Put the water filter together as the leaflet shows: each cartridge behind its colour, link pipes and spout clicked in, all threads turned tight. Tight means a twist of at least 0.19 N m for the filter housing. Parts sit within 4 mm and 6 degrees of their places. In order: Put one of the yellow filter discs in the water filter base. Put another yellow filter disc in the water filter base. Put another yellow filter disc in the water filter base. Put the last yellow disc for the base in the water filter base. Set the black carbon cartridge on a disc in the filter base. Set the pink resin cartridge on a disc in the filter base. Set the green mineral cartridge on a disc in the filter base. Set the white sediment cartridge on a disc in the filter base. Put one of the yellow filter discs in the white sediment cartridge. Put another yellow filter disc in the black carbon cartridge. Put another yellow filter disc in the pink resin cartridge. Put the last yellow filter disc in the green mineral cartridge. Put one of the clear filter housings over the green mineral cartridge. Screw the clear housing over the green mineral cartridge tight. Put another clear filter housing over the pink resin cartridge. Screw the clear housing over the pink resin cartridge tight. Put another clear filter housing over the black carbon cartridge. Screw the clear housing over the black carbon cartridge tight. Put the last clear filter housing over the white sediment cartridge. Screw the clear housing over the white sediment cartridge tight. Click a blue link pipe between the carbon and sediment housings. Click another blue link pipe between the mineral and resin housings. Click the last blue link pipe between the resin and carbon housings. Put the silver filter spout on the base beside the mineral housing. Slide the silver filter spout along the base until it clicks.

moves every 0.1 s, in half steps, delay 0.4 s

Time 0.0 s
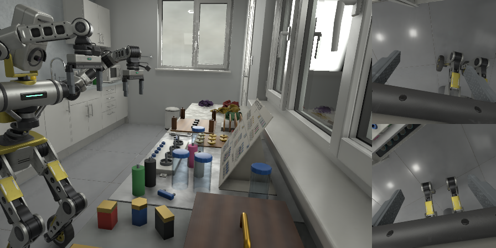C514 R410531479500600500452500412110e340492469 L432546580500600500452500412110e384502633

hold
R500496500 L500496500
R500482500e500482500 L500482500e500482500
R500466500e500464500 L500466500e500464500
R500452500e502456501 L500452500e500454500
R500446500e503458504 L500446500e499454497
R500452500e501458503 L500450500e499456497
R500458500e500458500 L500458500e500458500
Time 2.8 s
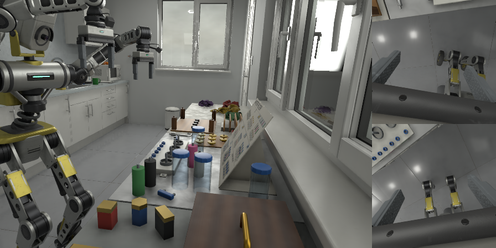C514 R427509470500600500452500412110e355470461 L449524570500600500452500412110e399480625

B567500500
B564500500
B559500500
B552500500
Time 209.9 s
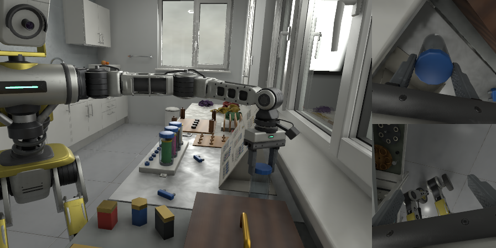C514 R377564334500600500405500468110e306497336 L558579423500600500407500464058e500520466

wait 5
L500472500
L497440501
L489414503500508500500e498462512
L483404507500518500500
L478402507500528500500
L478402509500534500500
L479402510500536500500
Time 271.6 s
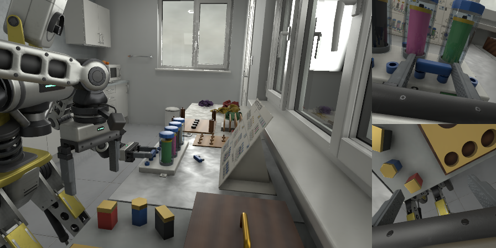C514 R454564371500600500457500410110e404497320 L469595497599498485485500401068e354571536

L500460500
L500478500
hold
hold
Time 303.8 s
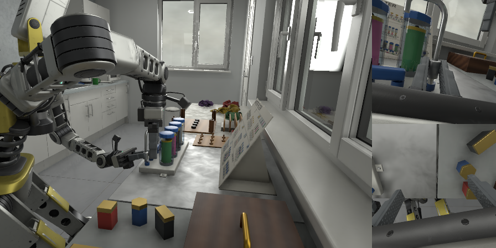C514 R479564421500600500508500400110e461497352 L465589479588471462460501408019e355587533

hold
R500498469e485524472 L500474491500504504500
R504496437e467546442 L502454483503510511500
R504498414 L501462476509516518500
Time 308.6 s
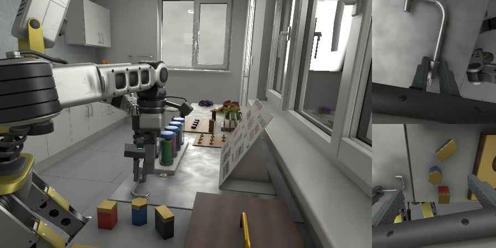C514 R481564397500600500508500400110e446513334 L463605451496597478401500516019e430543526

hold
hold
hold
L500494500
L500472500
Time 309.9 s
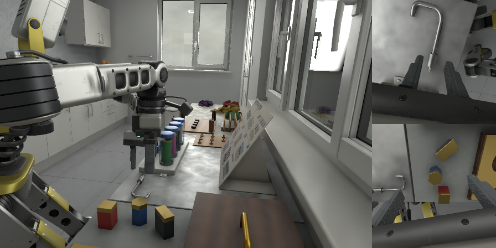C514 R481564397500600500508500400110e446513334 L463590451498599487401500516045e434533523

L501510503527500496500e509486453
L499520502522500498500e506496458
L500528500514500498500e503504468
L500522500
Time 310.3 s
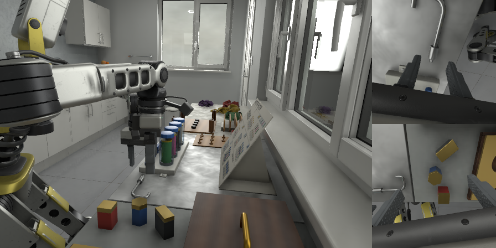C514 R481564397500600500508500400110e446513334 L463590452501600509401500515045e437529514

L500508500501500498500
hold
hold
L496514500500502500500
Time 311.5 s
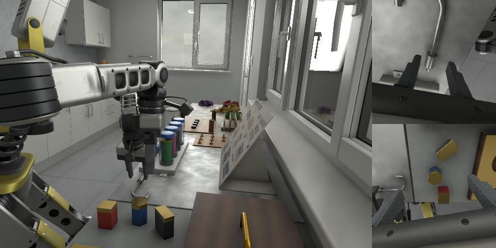C514 R481564397500600500508500400110e446513334 L462602452505597525402500518045e438532505

hold
L500500500
L500500500500500500460
L500500500500500500460
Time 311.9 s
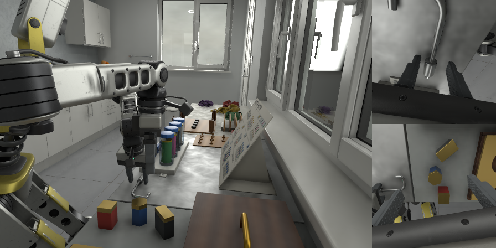C514 R481564397500600500508500400110e446513334 L462605452505597525402500518045e438534504

L500500500500500500470
hold
hold
hold
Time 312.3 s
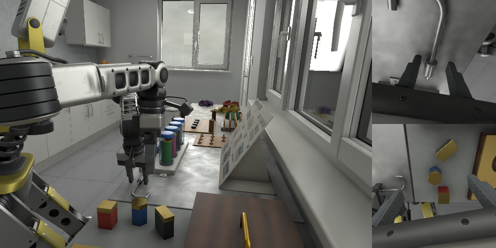C514 R481564397500600500508500400110e446513334 L462605452505597525402500518020e438534504

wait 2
L497468501
L492440503497498501500
L478438509487488503500
L463454515480478503500
L462474516476474503500
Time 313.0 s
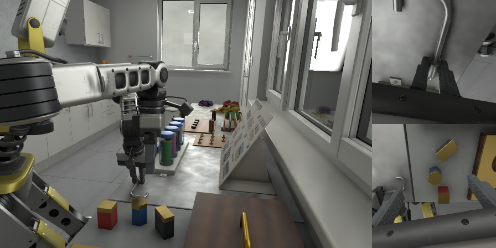C514 R481564397500600500508500400110e446513334 L462605452504597525402500518019e438534504

L469490513474474502500e483508568
L477498510472474501500e479512566
L480498508471474499500
L485496508471474499500
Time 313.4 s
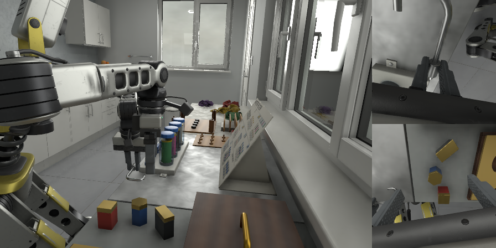C514 R481564397500600500508500400110e446513334 L456593454502599515400501507019e437530513

L486496509472474497500
L491496509473474495500
L492496507474474493500
L495496506474474493500
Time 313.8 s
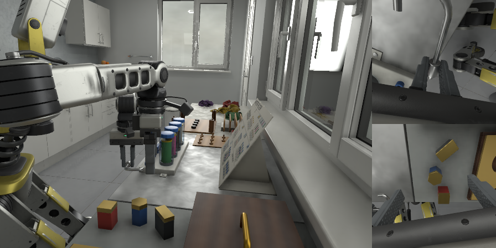C514 R481564397500600500508500400110e446513334 L451592456501600492401500485019e431533530

L496494507475474492500
L500494509474474489500
L500494509475474487500
L502494510475474487500
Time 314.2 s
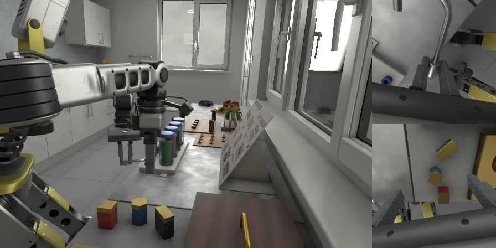C514 R481564397500600500508500400110e446513334 L449591458508597476405500468019e425537539

L503494511476474485500
L505494512478474486500
L506492510479474484500
L508492511480474483500
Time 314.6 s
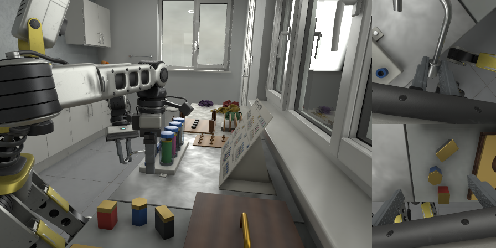C514 R481564397500600500508500400110e446513334 L449590460522590462413500450019e416542548

L507492513479474480500
L511492514481474481500
L511492514482474479500
L512492515482472477500
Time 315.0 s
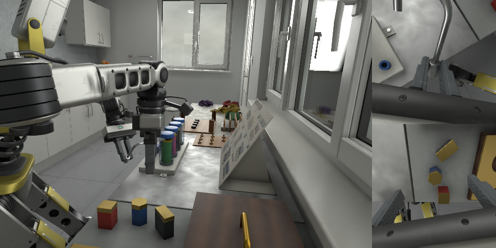C514 R481564397500600500508500400110e446513334 L450589462540579454425500434019e406548555

L514490516484472478500
L516490517485474477500
L518492521486474475500e454536490
L518490521488474476500
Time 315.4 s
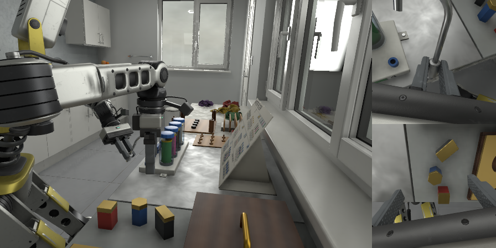C514 R481564397500600500508500400110e446513334 L452587465560565453439500421019e395556558

L520490522489472474500
L523490525491472473500
L526490527491474473500
L530492529492476476500
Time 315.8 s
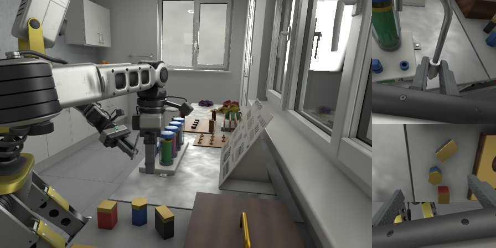C514 R481564397500600500508500400110e446513334 L456585469578548461456500410019e384565556

L530498529494478477500
L527512523496482482500e486522479
L522524518499488488500
L512520508
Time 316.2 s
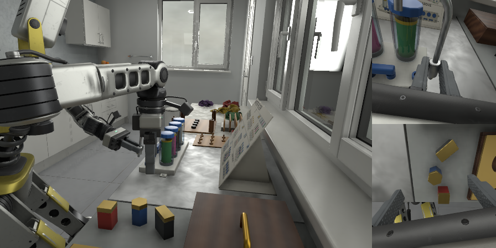C514 R481564397500600500508500400110e446513334 L462583475593528477476500403019e374575550

L503508504
L500500500500498500500
hold
L500500500
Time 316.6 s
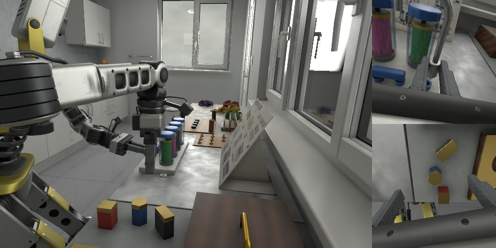C514 R481564397500600500508500400110e446513334 L466586479597519485485500401019e372578547

hold
hold
L499510502
L499520502499500497500
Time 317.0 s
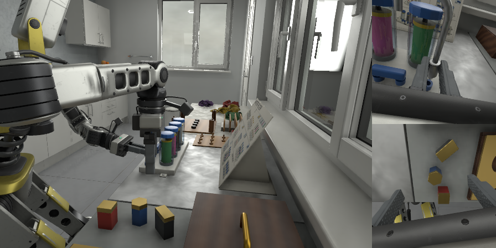C514 R481564397500600500508500400110e446513334 L466586479597518486486500401019e372578546

L499524502
L498524499
L500520500
L500518500
hold
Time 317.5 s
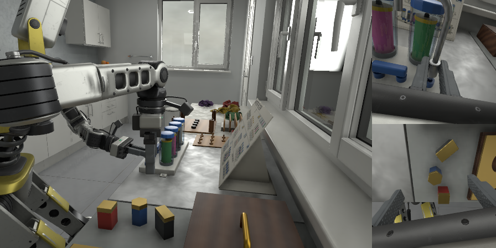C514 R481564397500600500508500400110e446513334 L466590479597517486486500401019e370579546

hold
hold
L497504501500500500522
hold
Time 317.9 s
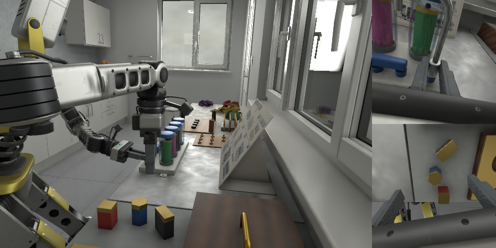C514 R481564397500600500508500400110e446513334 L466593479598517486486500401019e369580545

hold
hold
L485496503
L453492507
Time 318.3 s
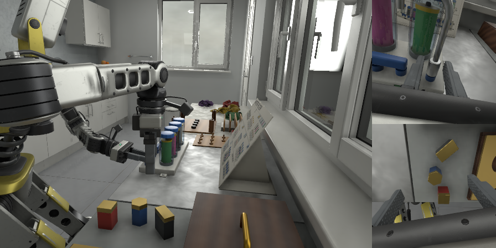C514 R481564397500600500508500400110e446513334 L466593479597517486486500401041e369580545

L442470504
L458434494500502500500e492482520
L477418470500508500500e524492510
L487426435500518500500e544508489
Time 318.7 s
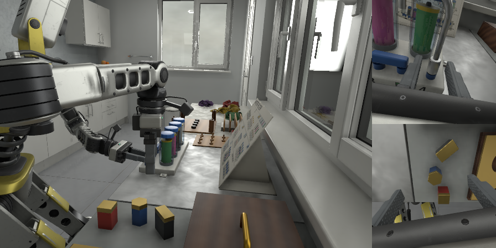C514 R481564397500600500508500400110e446513334 L461592480597517486486500401041e365579546

L500442421500526500496e559506486
L523452438502534501500e571482507
L537460463503536508500e581454531
L540464484507532517500e587428541
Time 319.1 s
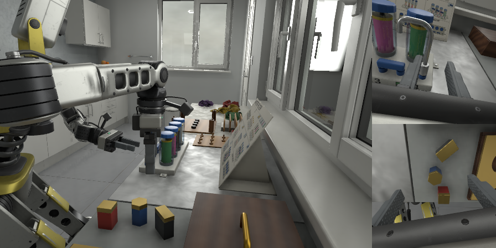C514 R481564397500600500508500400110e446513334 L455580476597517482482500402041e365577549

L537468499512526524500
L533476506517522529500
L529484508519518532500
L528490512519516532500
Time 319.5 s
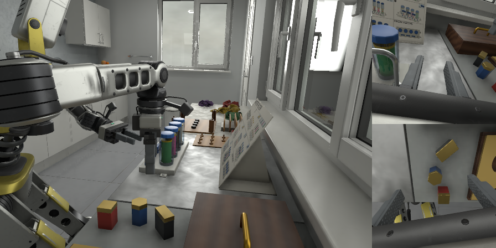C514 R481564397500600500508500400110e446513334 L461569464588524458457500410037e385570552

L525492513519514532500
L521494516522514532500
L519494516525512531500
L518494518525510531500
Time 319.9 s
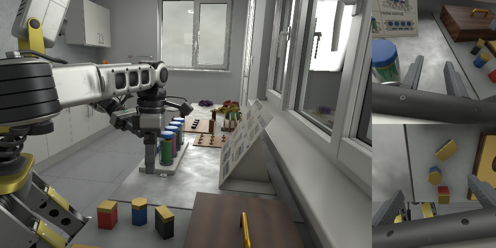C514 R481564397500600500508500400110e446513334 L468565466573548452445501417037e399549558

L513496518524508533500
L512500520525506531500
L510502521525502531500
L505502521525500531500
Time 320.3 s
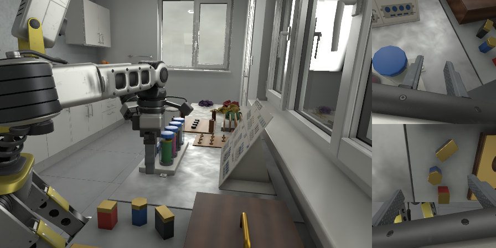C514 R481564397500600500508500400110e446513334 L472564469558568455438501421037e407537558

L502500522526500529500
L500500522527500530500
L493500521527500530500
L484500519526500529500
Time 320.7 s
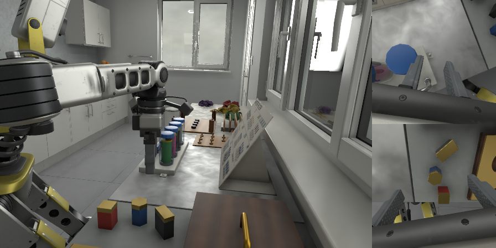C514 R481564397500600500508500400110e446513334 L474563474536588469435500424037e417524552

L469500516526500529500
L452500514526500529500
L454500510520520522500
L475500505511556510500e504490493
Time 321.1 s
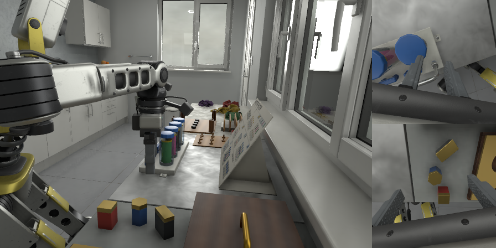C514 R481564397500600500508500400110e446513334 L473563478518597485435500424037e422519546

L495500502504582502500
L500500500500590500500
L501500498500590500500
L501500498500590500500
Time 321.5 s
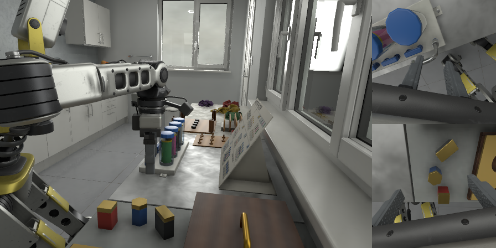C514 R481564397500600500508500400110e446513334 L465563481500600500422500437037e426515541

L500502500500572500500
L500502500500536500500
hold
L500498500
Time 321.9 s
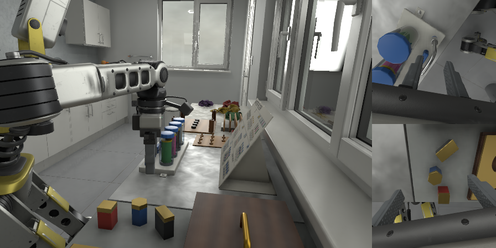C514 R481564397500600500508500400110e446513334 L465563480500600500400500499037e426516541

hold
hold
L502522501499500497500e498506504
L501544503e496516507
L501558503e496524507
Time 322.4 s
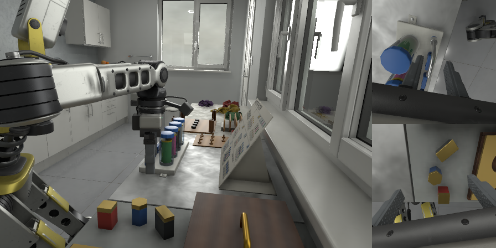C514 R481564397500600500508500400110e446513334 L465563481500600500401500515037e426517541

L500558500
L500548500
L500532500
L500518500
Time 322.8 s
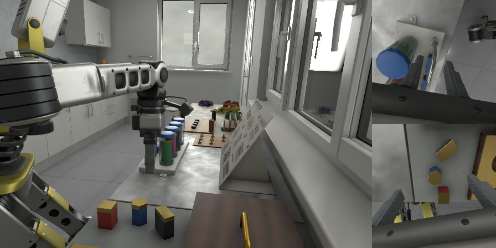C514 R481564397500600500508500400110e446513334 L465569481501600500401501515037e426518541

L500510500
hold
hold
L500500500500500500464
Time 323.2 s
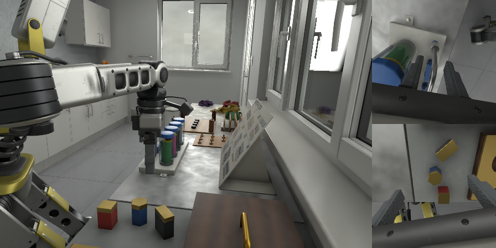C514 R481564397500600500508500400110e446513334 L465579481501600500401501515037e425524542

hold
hold
hold
hold
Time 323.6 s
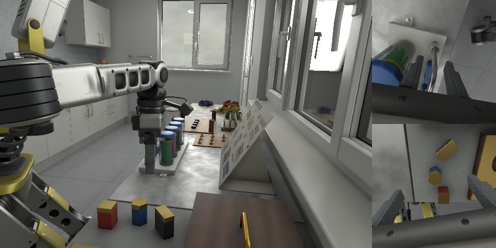C514 R481564397500600500508500400110e446513334 L465579481501600500401501515031e425524542

hold
L500500500500462500500
L498500499500422500500
L496500498500406500500
L496500498498406499500
L496500498498406499500e500496500
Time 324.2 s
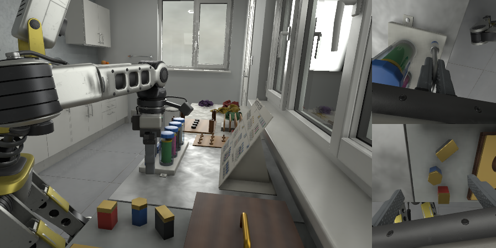C514 R481564397500600500508500400110e446513334 L465579481500600500401500515008e425524542

L498500499498406499500
L499500497500406500500
L499500497500406500500
L500500496500406500500
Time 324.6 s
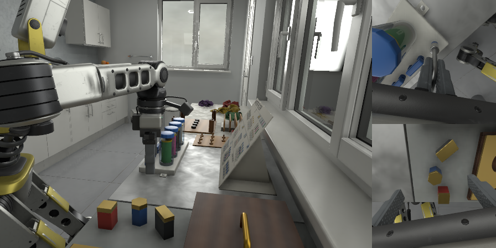C514 R481564397500600500508500400110e446513334 L464579481500600500415500447008e425525542

L500500496498404499500
L500500496499404497500e500500500
L502500496501406498500
L502500496500406500500
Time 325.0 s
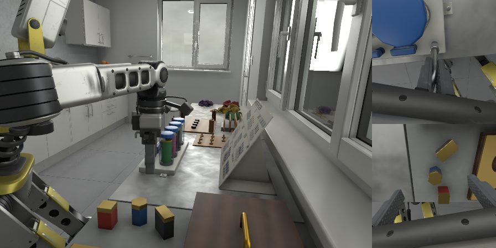C514 R481564397500600500508500400110e446513334 L463579480500600500469500405008e426526541

L504500497498406499500
L504500497498406499500e500500500
L504500497500404500500
L504500497500404500500
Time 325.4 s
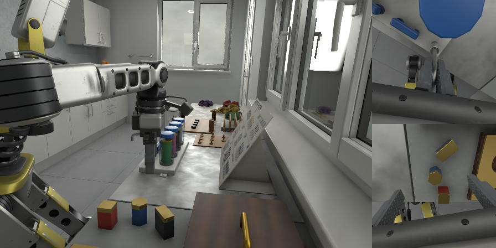C514 R481564397500600500508500400110e446513334 L463579479500600500538500407008e426526541

L504500500500412500500
L502500501500444500500
hold
L500500500501498498500
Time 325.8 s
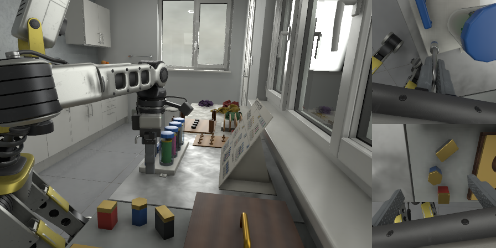C514 R481564397500600500508500400110e446513334 L464579479500600500584500446008e426526540

hold
L500502500
L500508500
L500514500
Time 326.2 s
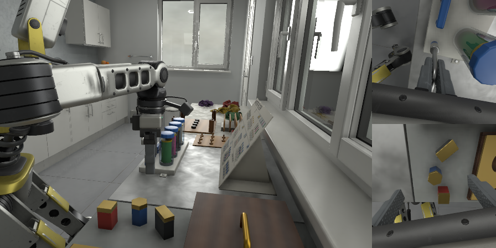C514 R481564397500600500508500400110e446513334 L464579478500600500599500486008e426527540

L499520502
L499524502
hold
hold
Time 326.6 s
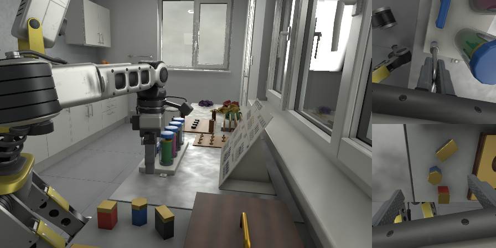C514 R481564397500600500508500400110e446513334 L465579478500600500599500485008e426528540

L501516503
L501508503
L501502503
L499498502
L501496503
hold
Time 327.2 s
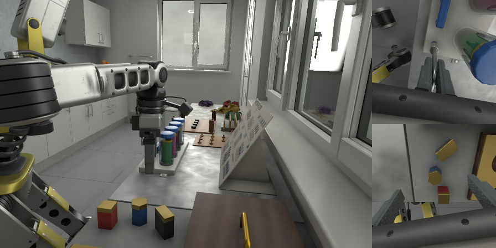C514 R481564397500600500508500400110e446513334 L464580478501600500599499485008e426528540

hold
L501498503
L501500503500500500528
hold
hold
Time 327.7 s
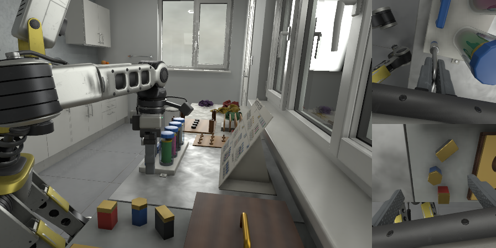C514 R481564397500600500508500400110e446513334 L464580478500600500599500485008e426528540

hold
L498494499
L498466499
L498434499e501462503
Re500500500 L493410501e499448502
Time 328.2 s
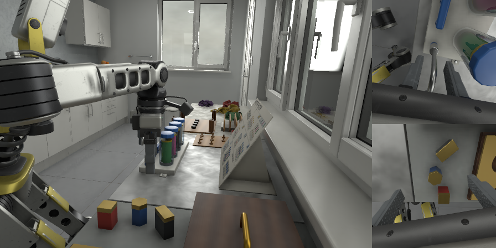C514 R481564397500600500508500400110e446513334 L465579479500600500599500485036e426528540

L479404505500500500524e494446508
L449420512e481446524
L418442519e466448539
L407456519e459456544
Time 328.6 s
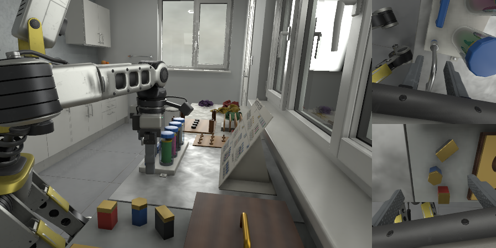C514 R481564397500600500508500400110e446513334 L464572479501600500599499485036e427524540

L411466519e456452538
L429474515e462458530
L447486511
L470494505
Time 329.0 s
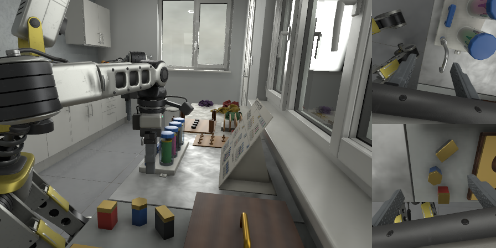C514 R481564397500600500508500400110e446513334 L451554481501600500599499485060e420510547

hold
hold
hold
hold
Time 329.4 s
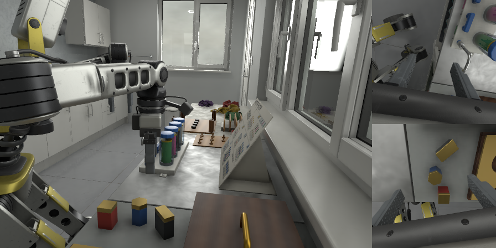C514 R481564397500600500508500400110e446513334 L439549484501600500599499485060e415505551

hold
hold
hold
hold
